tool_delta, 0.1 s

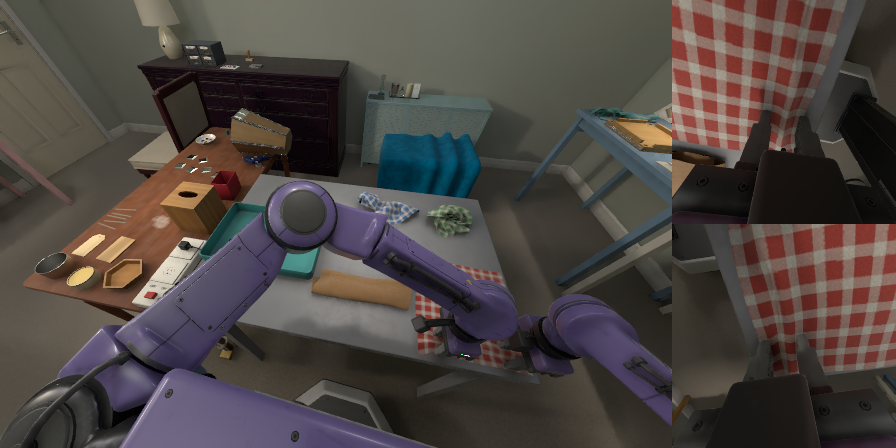R 394 576 113, 0 100 0, 17 0 98, 30. L 247 576 140, 0 100 0, -18 0 -98, 30. Base. Camera 589, 0 75 66, 100 0 0

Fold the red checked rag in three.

R499500503500500500496 L500500503500500500496 B500500500
